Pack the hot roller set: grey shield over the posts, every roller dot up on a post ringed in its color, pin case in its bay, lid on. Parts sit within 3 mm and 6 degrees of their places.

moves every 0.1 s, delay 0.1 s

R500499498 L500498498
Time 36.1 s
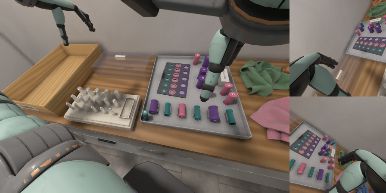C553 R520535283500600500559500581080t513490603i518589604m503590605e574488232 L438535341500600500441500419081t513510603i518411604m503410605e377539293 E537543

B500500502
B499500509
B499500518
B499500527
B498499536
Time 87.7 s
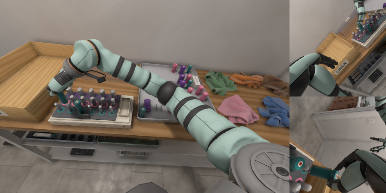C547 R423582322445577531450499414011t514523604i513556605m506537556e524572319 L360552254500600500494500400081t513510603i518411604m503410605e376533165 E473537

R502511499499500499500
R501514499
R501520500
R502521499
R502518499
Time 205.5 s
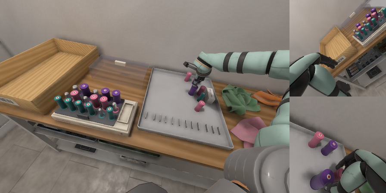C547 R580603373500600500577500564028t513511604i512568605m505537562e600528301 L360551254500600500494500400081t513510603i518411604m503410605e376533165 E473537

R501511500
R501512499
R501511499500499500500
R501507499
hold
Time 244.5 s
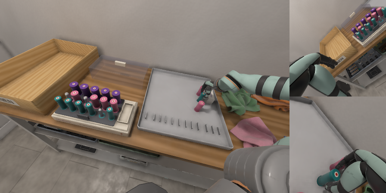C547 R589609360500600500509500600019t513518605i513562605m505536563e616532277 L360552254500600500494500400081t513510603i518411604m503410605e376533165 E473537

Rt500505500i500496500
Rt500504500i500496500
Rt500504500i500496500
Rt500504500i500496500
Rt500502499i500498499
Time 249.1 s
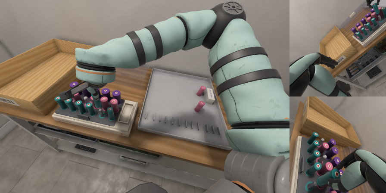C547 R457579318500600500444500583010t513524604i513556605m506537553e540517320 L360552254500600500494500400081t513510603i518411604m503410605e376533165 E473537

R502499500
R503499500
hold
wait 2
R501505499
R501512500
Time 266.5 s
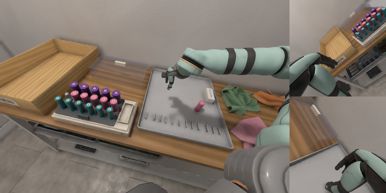C547 R536586349500600501496499600021t512516605i513563606m506537562e604526295 L360552254500600500494500400081t513510603i518411604m503410605e376533165 E473537

R553499494499505500500
R553499493500505500500
R552499492500504499500
R552500491500504499500e516506458
R549505492500505500500e512507463
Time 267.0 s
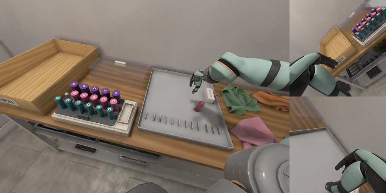C547 R565587345500600501505499600021t512516605i513563606m506537562e617529270 L360552254500600500494500400081t513510603i518411604m503410605e376533166 E473537

R544513493500504500500e507505471
R533523495500503499500e504503484
R521530497e501502496
R510526498500500500500e500501502
R503519499
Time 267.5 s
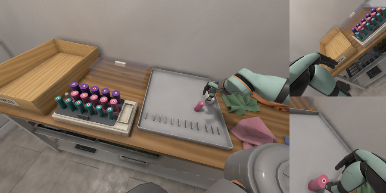C547 R580599343500600500509500600021t512516605i513563606m506537562e619531262 L360552254500600500494500400081t513510603i518411604m503410605e376533166 E473537

R501509499
hold
hold
hold
hold
hold
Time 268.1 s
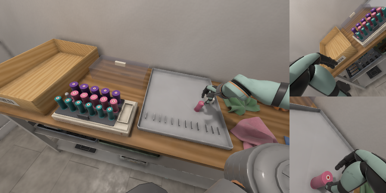C547 R580602343500600500509500600021t512516605i513563606m506537562e619531263 L360552254500600500494500400081t513510603i518411604m503410605e376533166 E473537

hold
R499499499
hold
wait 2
R501502499t500496500i500504500
R501505499
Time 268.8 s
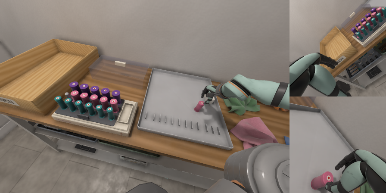C547 R580602343500600500509500600021t512516605i513563606m506537562e619531263 L360552254500600500494500400081t513510603i518411604m503410605e376533166 E473537

R501508499
R501511499i500501500
R501512499
R500510499
R500505499
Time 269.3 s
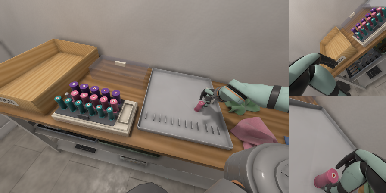C547 R580609343500600500509500600026t512513605i513566605m506537562e619531266 L360552254500600500494500400081t513510603i518411604m503410605e376533166 E473537

hold
hold
Rt501504500i500497500
Rt501506500i500495500
Rt500505500i500495500
Rt500505500i500494500
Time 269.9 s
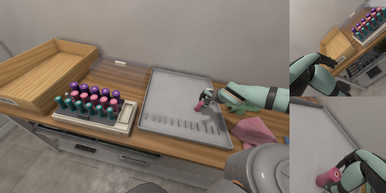C547 R580610343500600500509500600020t513517605i513562606m506537562e619531267 L360552254500600500494500400081t513510603i518411604m503410605e376533166 E473537

Rt500504500i500494500
Rt500505500i500494500
Rt500503499i500496499
Rt500507498i501493498m500500499
Rt501511497i502489497m500500497
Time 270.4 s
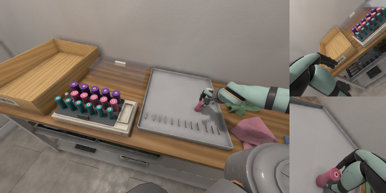C547 R580610343500600500509500600016t513519605i513559605m506537562e619531267 L360552254500600500494500400081t513510603i518411604m503410605e376533166 E473537

hold
R501497499t501511497i501489497m500500497
R501488499m500500497
R500476499e501500491
R500463499499501500500e502500487
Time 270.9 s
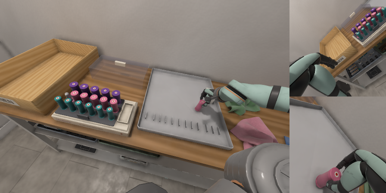C547 R580605342500600500509500600015t513520604i513558605m506537557e619531264 L360552254500600500494500400081t513510603i518411604m503410605e376533165 E473537

R498454500t500511498m500500498e502499487
R492451500500500500500e501498493
R483453499e499497502
R471462500500498500500m500500498
R459472501500497500500
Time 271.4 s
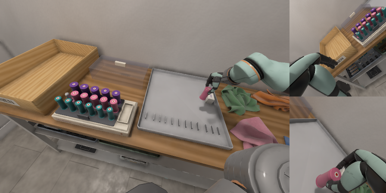C547 R572581343500600500508500600015t513520604i513558605m506537555e619529263 L360552254500600500494500400081t513510603i518411604m503410605e376533166 E473537

R452484501500496500500
R450493501500496500500
R449497500500496501500
R449498500500496501500
R449499500500496500500
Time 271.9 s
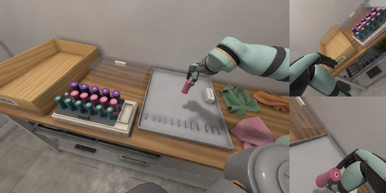C547 R544576343500600500501500600015t513520604i513558605m506537553e611526285 L360552254500600500494500400081t513510603i518411604m503410605e376533166 E473537

R449499500500496500500
R449499499500496501500e466495541
R449499499500496501500e463494538
R449498499501496500500
R449498498501496501500
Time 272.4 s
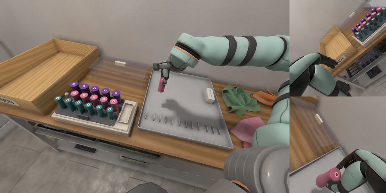C547 R516577343501600500494500600015t513520604i513558605m506537553e591524307 L360552254500600500494500400081t513510603i518411604m503410605e376533165 E473537

R449498498500496501500
R449499498500495501500
R450499498500495501500
R450498497501496501500
R450498497501496501500
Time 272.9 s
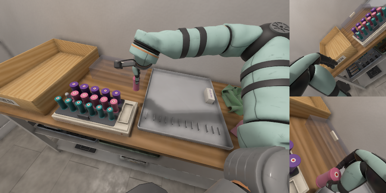C547 R487577343500600500486500599015t513520604i513558605m506537553e565523320 L360552254500600500494500400081t513510603i518411604m503410605e376533165 E473537

R450499497500496500500
R450499497500496500500
R450498496501496501500
R450498496501496502500
R451499496500496501500
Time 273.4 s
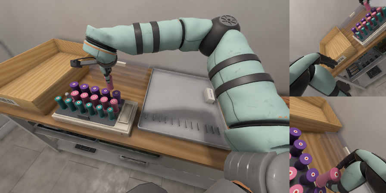C547 R458577341501600500479501598015t513520604i513558605m506537553e538524322 L360552254500600500494500400081t513510603i518411604m503410605e376533165 E473537

R451499496500495501500
R451498496501495501500
R450498496501496501500
R451498496501496502500
R453498496501496502500
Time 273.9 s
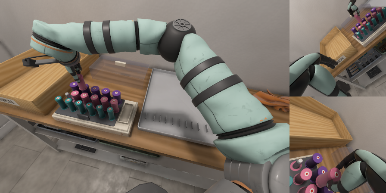C547 R430577338501600499471501596015t513520604i513558605m506537553e512527315 L360552254500600500494500400081t513510603i518411604m503410605e377533165 E473537

R458499497501496501500
R471503498
R485506499
R495504501501499502500
R501500501
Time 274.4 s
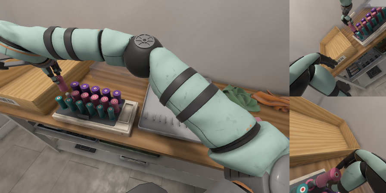C547 R415579337500600500467501595015t513520604i512558605m506537553e498532306 L360552254500600500494500400081t513510603i518411604m503410605e377533165 E473537

hold
hold
hold
hold
hold
